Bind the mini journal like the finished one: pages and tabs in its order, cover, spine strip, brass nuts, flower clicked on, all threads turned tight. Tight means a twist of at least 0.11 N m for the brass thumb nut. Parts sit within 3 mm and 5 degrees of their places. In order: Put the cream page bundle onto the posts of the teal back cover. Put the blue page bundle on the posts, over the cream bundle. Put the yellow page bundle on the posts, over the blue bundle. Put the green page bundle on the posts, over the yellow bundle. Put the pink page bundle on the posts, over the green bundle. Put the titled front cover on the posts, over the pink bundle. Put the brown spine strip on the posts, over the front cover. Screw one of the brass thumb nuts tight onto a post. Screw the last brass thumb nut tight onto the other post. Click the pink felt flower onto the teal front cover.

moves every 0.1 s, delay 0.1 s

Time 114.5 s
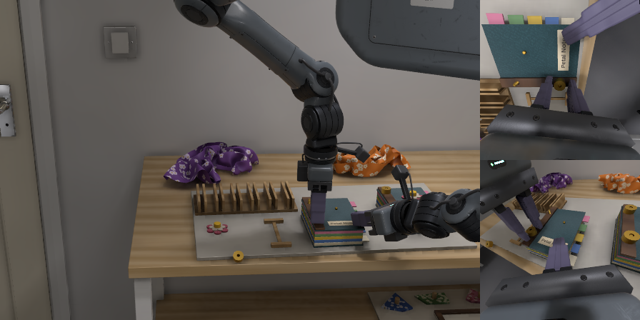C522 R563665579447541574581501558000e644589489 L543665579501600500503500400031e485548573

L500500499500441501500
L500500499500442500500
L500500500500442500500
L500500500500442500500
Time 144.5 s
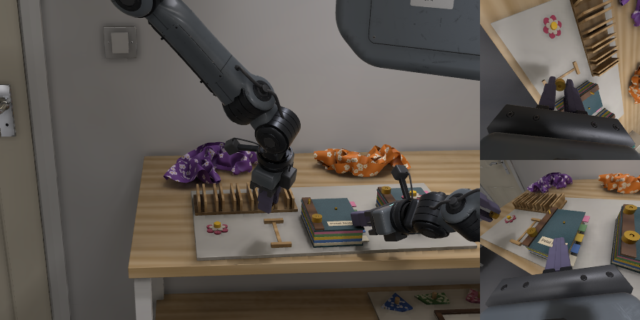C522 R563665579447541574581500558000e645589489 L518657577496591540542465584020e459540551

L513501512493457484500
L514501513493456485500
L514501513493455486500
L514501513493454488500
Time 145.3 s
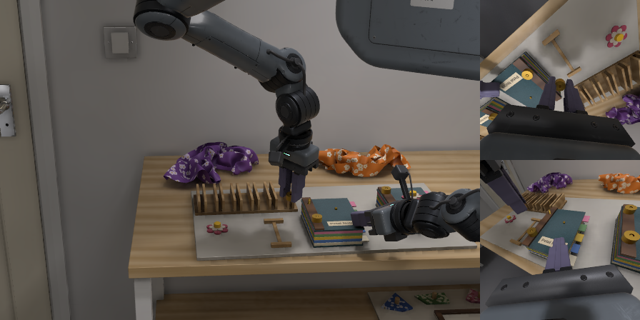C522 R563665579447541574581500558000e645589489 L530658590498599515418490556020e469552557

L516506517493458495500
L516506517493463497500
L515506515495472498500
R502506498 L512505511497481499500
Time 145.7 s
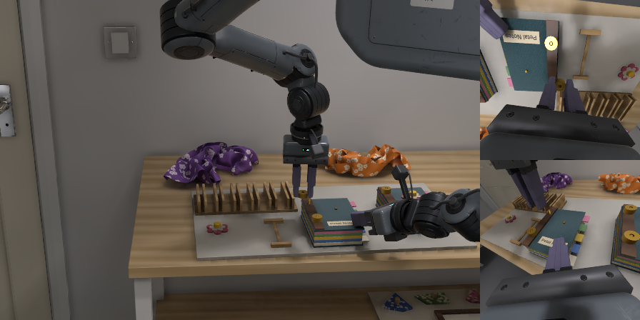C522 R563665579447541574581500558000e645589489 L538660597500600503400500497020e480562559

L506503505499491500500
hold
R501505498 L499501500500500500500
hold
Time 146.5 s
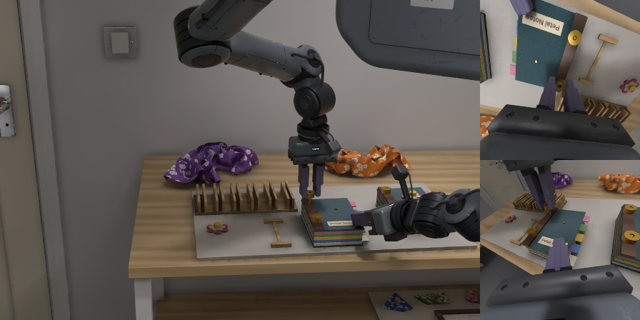C522 R563665579447541574581501558000e645589489 L541661600500600500402500479020e484565561

L500506500
L500506500
L500505499
L500505499
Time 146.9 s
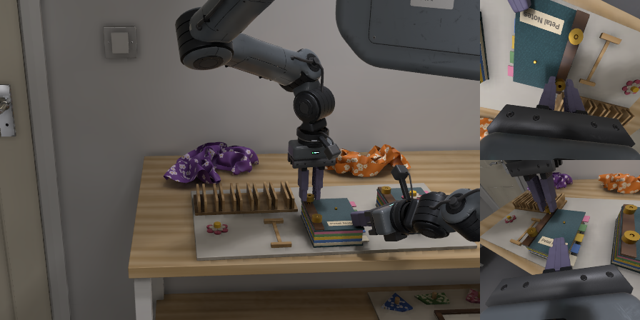C522 R563665579447541574581500558000e645589489 L541664600500600500402500479020e485566560

hold
L500502500
L500500500
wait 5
L500501500500524500500
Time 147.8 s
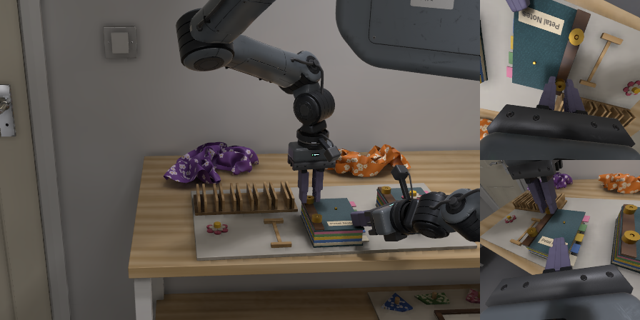C522 R563665579447541574581501558000e645589489 L541665600500600500402500479020e486566560

L499502500500549500500
L499502500500558501500
L499502500501559501500
L499502500500558500500
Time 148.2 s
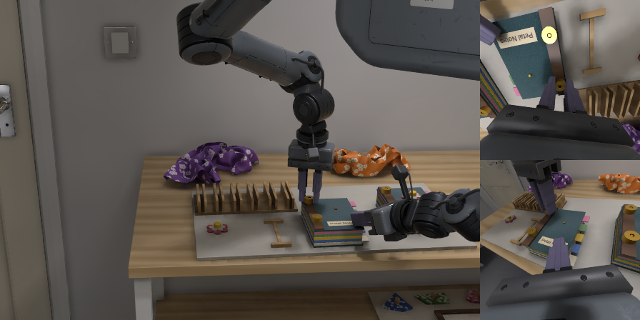C522 R563665579447541574581500558000e645589489 L541665600500600500407500537020e485564562

L500502500500558500500
L500502500501559500500
L500502500501559500500
L500502500501559501500e502489509
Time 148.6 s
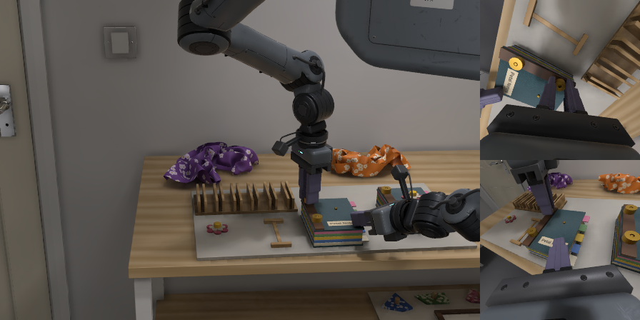C522 R563665579447541574581500558000e645589489 L541665600500600501469500595020e485560565

L500502500501559501500
R502505498 L500502500500559500500
L500502500500558500500
L500502500501559500500
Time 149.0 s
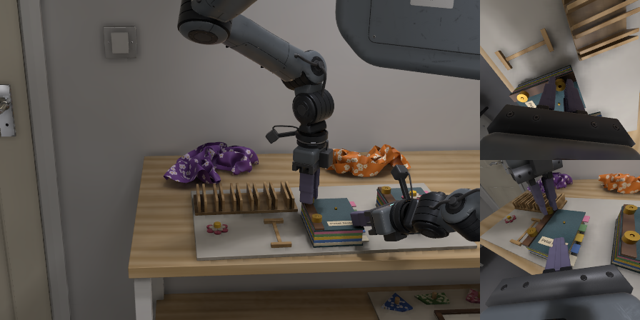C522 R563665579447541574581501558000e644589489 L541665601501600501555499584020e486556569

L500502499501559500500
L500502499500558500500
L500502499500559500500
L500502499501559500500
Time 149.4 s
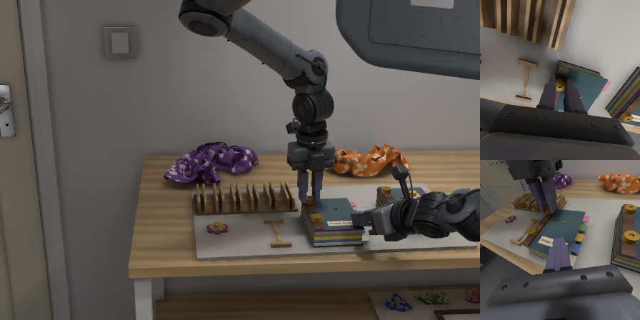C522 R563665579447541574581500558000e644589489 L541665601501600500599499511020e487553572

L500502499501559500500
L500502499500559501500
L500502499500558501500e506490509
L500502499501559500500
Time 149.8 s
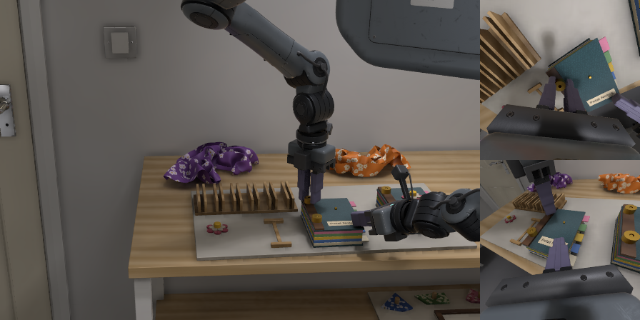C522 R563665579447541574581500558000e644589489 L541665601501600500571499429020e489549574

L500502499501559500500
L499502499500559500500
L499502499500555501511
L499502499501534501500
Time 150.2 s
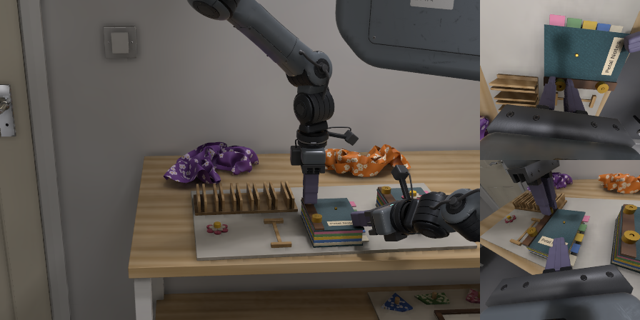C522 R563665579447541574581500558000e645589489 L541665600501600500490500401020e491545577

L499502499500512500500
hold
hold
hold
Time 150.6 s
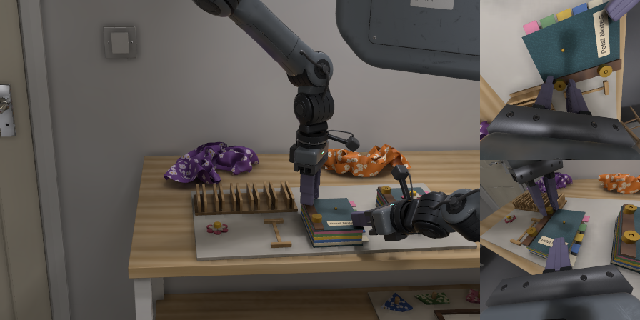C522 R563665579447541574581500558000e645589489 L541665600500600500460500408031e491544578

hold
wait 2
L500500500500475500500
L500500500500450500500
L500500499500442501500
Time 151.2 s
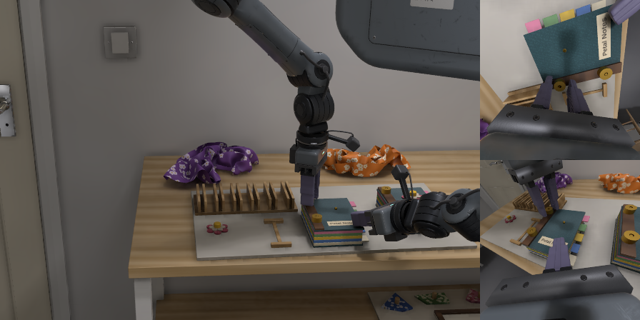C522 R563665579447541574581500558000e645589489 L541665600501600500474500403031e491545578

L500500499500442501500
L500500499500442500500
L499500500500442500500
L500500500500442500500e498506496
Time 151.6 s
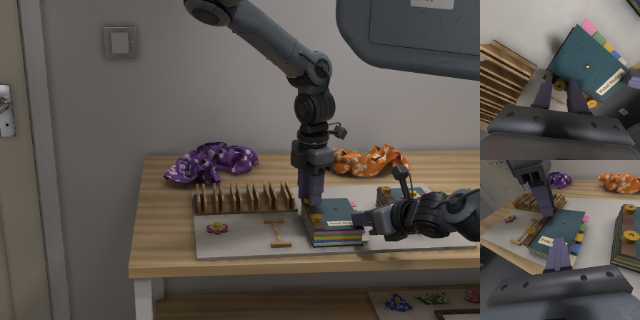C522 R563665579447541574581500558000e645589489 L541665600500600500559500419031e489549575

L501501499500441500500
L500501499500442500500
L500500499500442500500
L500500500500441500500
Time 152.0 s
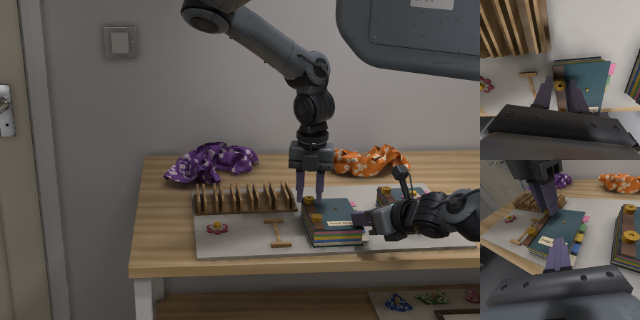C522 R563665579447541574581501558000e645589489 L541665600500600500600500494031e488552572

L500500499500442500500
L500501499500442500500
L500501500499442500500
L500500500499442500500e500506496
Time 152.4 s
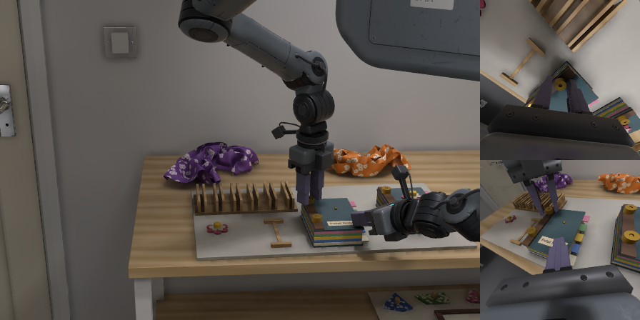C522 R563665579447541574581501558000e645589489 L541665600500600500567500574031e486556569

L500500499500441501500
L501500499500442501500
L501501499500442500500
L500501500500441500500
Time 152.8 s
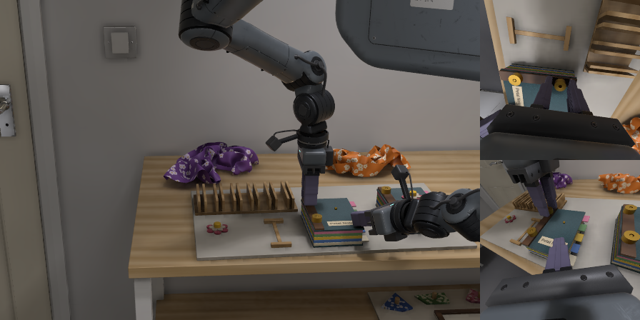C522 R563665579447541574581501558000e645589489 L541665600500600500485500599031e486559567

L500501499500441500500
L500500499500442500500
L500500499500442500500
L500500500500442500500e501507493
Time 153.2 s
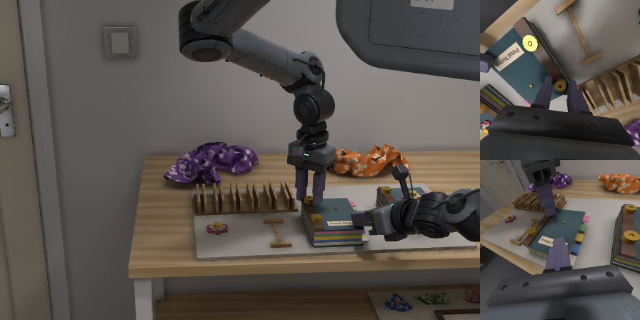C522 R563665579447541574581500558000e645589489 L541665600500600500414500551031e486564563

L500501499500446500469
L500500500500466500500
L500501499500488500500
L500500500
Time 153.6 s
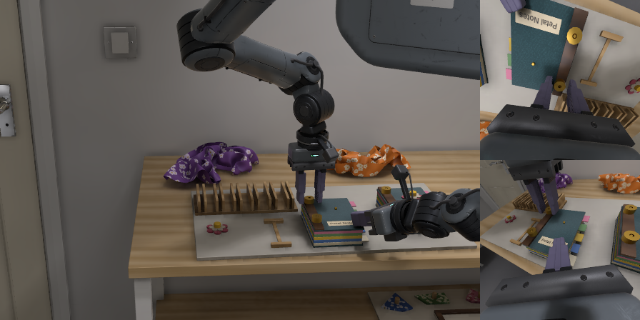C522 R563665579447541574581501558000e644589489 L541665600500600500402500480029e486567560

hold
hold
L500500500500505500500
L500500500500525500500
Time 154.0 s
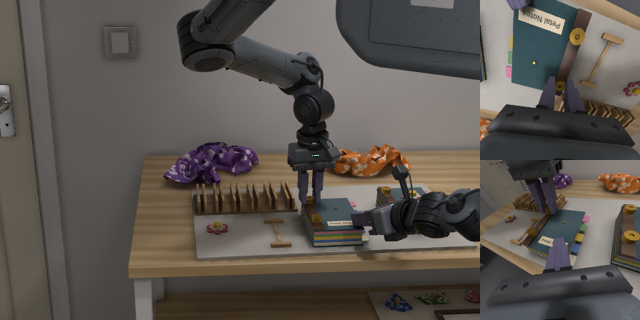C522 R563665579447541574581500558000e644589489 L541665600500600500402500479021e486567560

L500500500500546500500
L500500500500556500500
L500500500500558500500
L500500500500559500500
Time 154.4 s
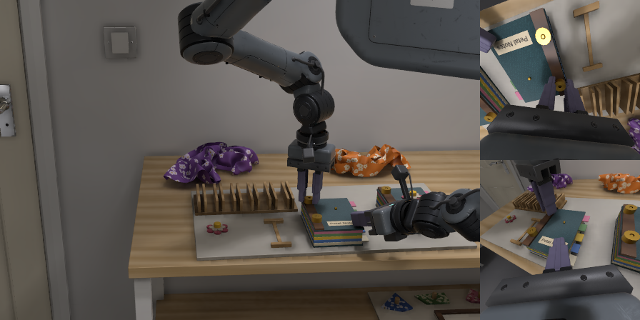C522 R563665579447541574581501558000e644589489 L541665600500600500411500547021e486564562

L501500499500558500500
L501500499500558500500
L501500499500559500500e501489510
L501500499500559500500
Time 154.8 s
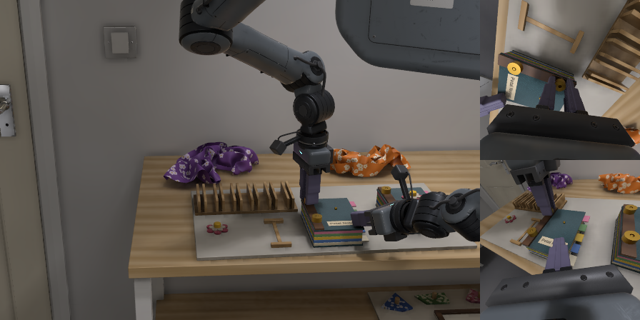C522 R563665579447541574581501558000e644589489 L541665600500600500480500598021e486560566

L501500499500558500500
L501501499500558499500
L501501499499559500500
L501500498500559500500
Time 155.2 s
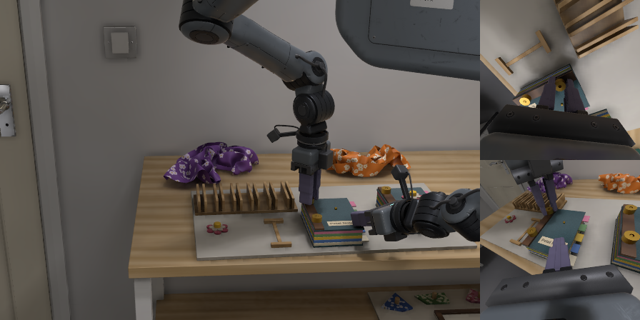C522 R563665579447541574581500558000e645589489 L541665601500600500564500577021e487556569

L501500498500558500500
L500501498499558500500
L501501499499559500500
L500501499500559500500e504490508
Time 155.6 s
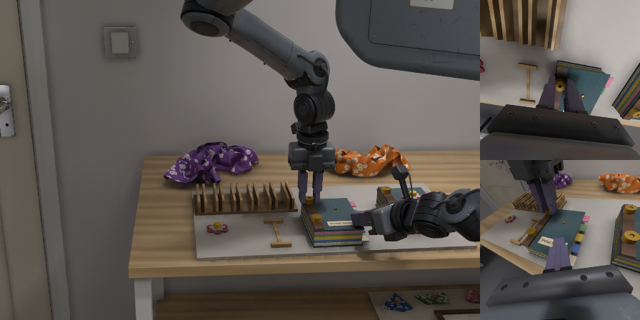C522 R563665579447541574581500558000e645589489 L541665601500600500600500499021e488553572

L500501499500558500500
L500501499500558500500
L500501499500558500500
L500501499500558500500
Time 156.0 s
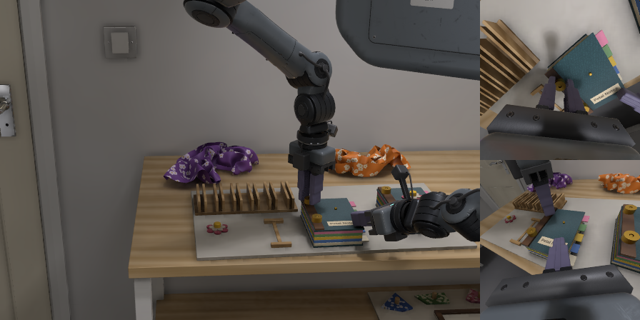C522 R563665579447541574581500558000e645589489 L541665600500600500562500422021e489549575

L500501499500558500500
L500501499500559500500
L500501499500555500510
L500501500500533500500
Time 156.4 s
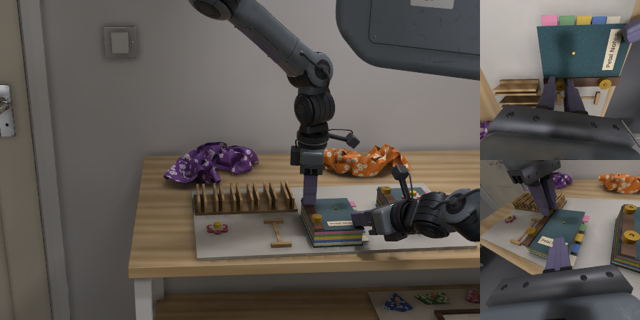C522 R563665579447541574581500558000e645589489 L541665600500600501479501402021e491546577

L500500500500511500500
hold
hold
hold
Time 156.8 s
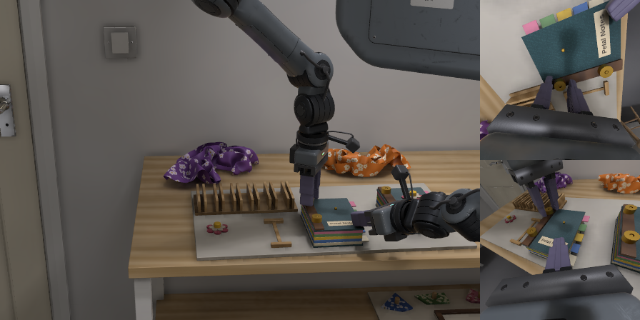C522 R563665579447541574581501558000e645589489 L541665600500600501460501408031e491545578

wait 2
L500501499500476500500
L500501499500451500500
L499501499499442500500
L499500500499442500500e497505496
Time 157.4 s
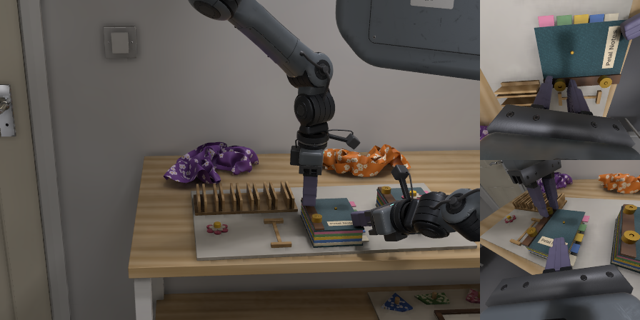C522 R563665579447541574581500558000e645589489 L541666600500600501496501400031e491546577

L499500499500442500500
L501500499500441500500
L500501499500442500500
L500501500500442500500
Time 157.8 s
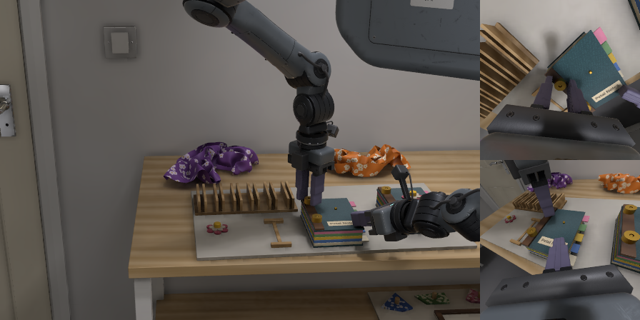C522 R563665579447541574581501558000e645589489 L541665600500600500575500434031e489549574

L500500499500442500500
L500500499500441500500
L500501500500441500500
L500501500500442500500
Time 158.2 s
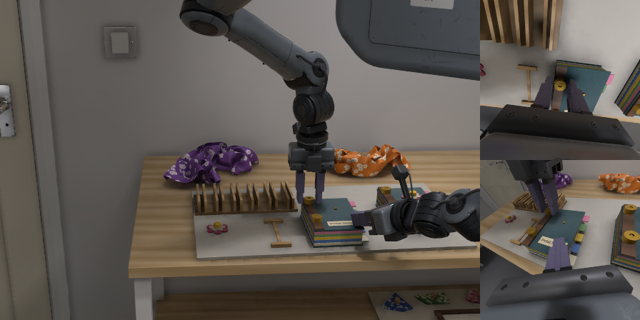C522 R563665579447541574581501558000e645589489 L541665600501600500599499517031e487553571

L501500499500442500500e499506496
L500500499500442500500
L500500500500442500500
L500501499500441500500
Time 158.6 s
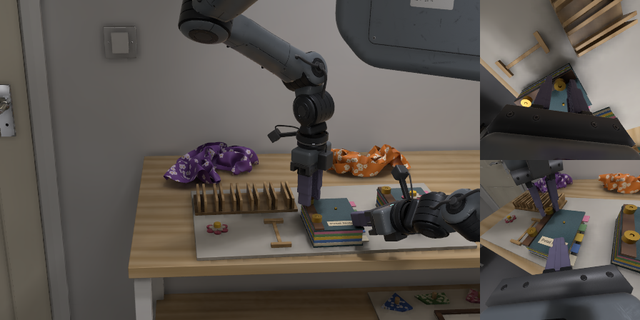C522 R563665579447541574581501558000e645589489 L541665600500600501550499587031e486556569

L500501499500441500500
L500500499499442500500
L501500500500442500500
L501500500500442500500
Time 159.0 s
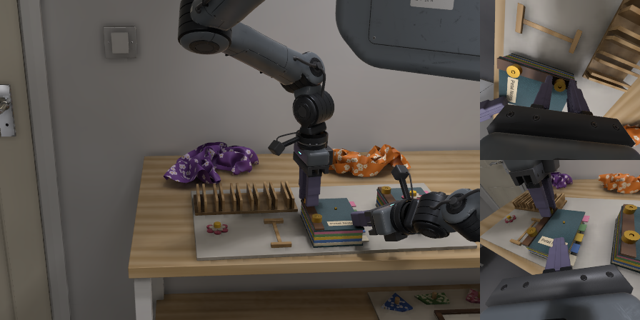C522 R563665579447541574581501558000e645589489 L541666600500600500464500593031e486561565

L500501499500442500500e501507494
L500501499500441500500
L500500499500441500500
L499500499499446500469
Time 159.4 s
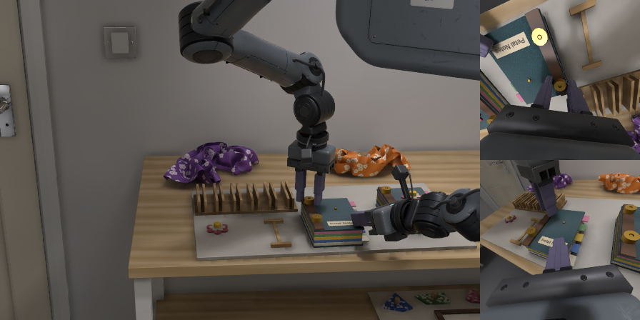C522 R563665579447541574581500558000e645589489 L541666600500600501405500531031e486564562

L500500499500467500500
L501500500500488500500
hold
L500500500
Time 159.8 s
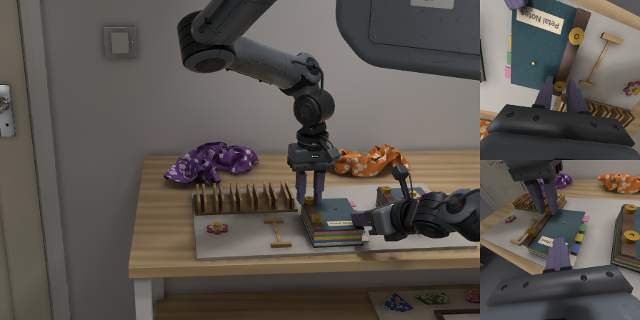C522 R563665579447541574581501558000e645589489 L541666600500600500402500479021e486567560

hold
L500500500500505500500
L500500500500525500500
L500500500500547500500
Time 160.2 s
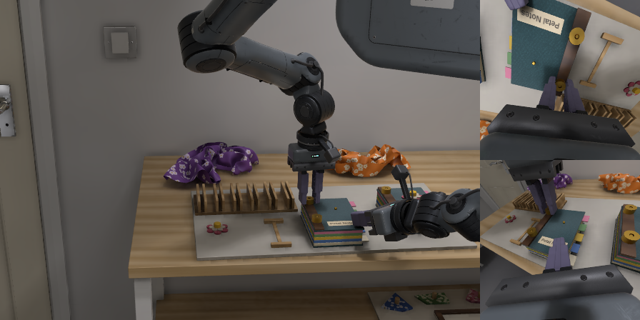C522 R563665579447541574581500558000e645589489 L541666600500600500402500481020e486567560

L500500500500557500500
L500500500500558500500
L500500500500558500500
L500500500500558500500e499488510
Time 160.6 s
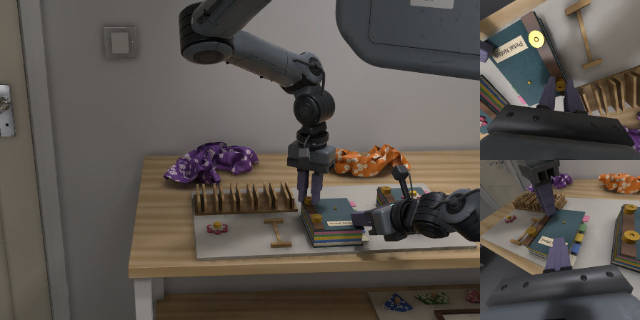C522 R563665579447541574581500558000e645589489 L541666600499600500417500556020e486564563

L500500500500558499500
L500500500500558499500
L501500500500559500500
L501500499500559500500
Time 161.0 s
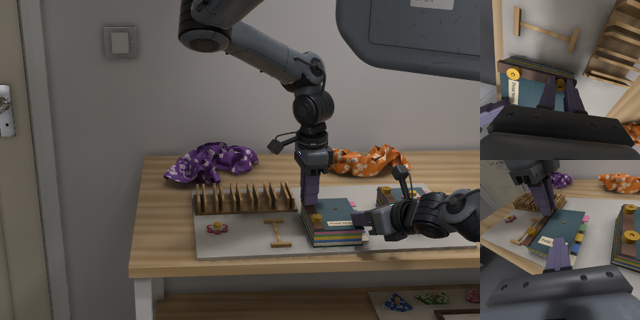C522 R563665579447541574581500558000e645589489 L541666600500600500491500600020e486559567

L501500499500558500500
L501501499500558500500
L500501499500558500500
R502506498 L500500499500559500500
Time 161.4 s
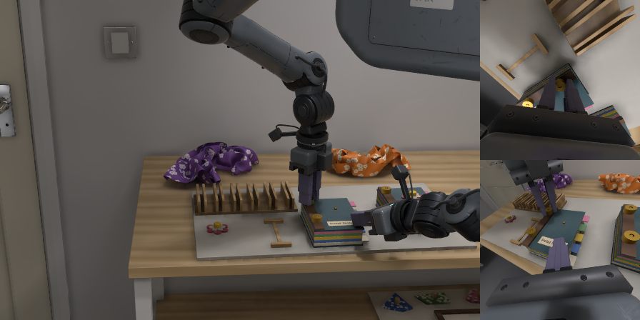C522 R563665579447541574581500558000e645589489 L541666600500600500572500570020e487556570

L500500499500559500500e503489508
R501505498 L500501499500558500500
L500501499500558500500
L500501499500558500500
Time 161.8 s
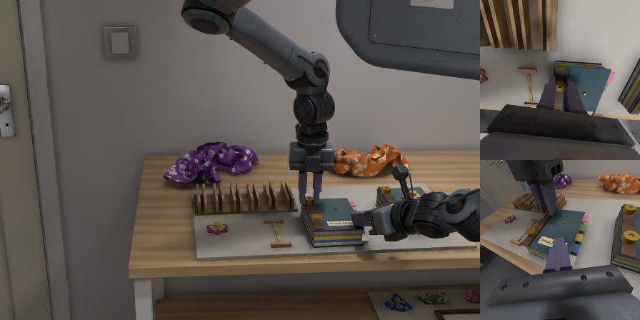C522 R563665579447541574581500558000e644589489 L541666601500600500599500488020e488552573

R502505498 L500501499500558500500
L500501499500559500500
L499501499499559500500
L499501499499558500500
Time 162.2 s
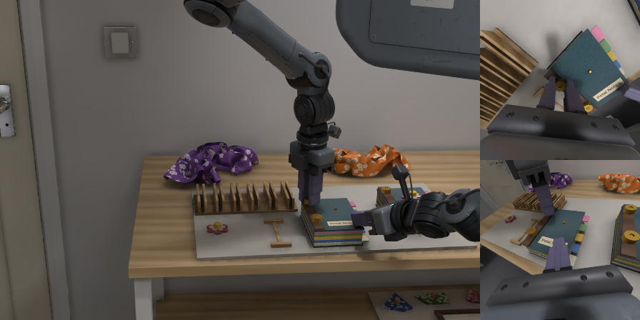C522 R563665579447541574581500558000e645589489 L541666600500600500553500415020e490549575

L499501499500558500500
L499501499500554500511
L499501499500534500500
L499500499500512500500
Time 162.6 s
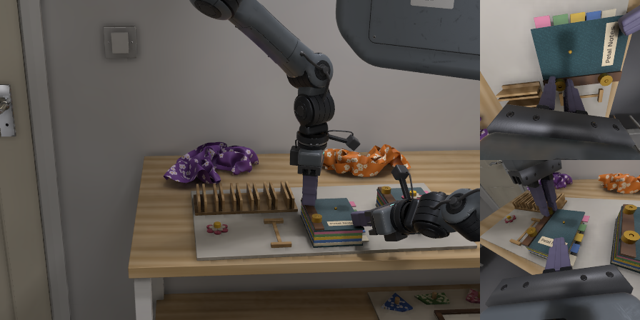C522 R563665579447541574581500558000e645589489 L541666600500600500470500404020e492545578

hold
L501500500
hold
hold
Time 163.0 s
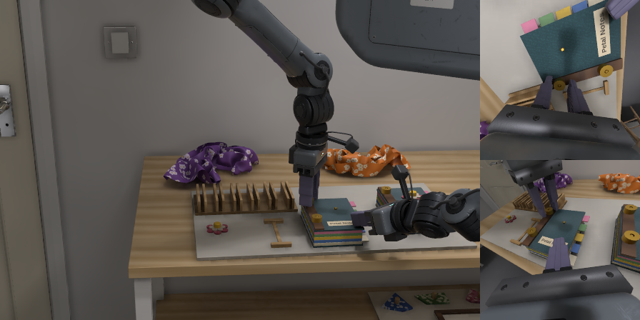C522 R563665579447541574581501558000e645589489 L541666600500600500460500408031e492545578

hold
L501500499500475500500e500501500
L501500499500451500500
L500500500500443500500
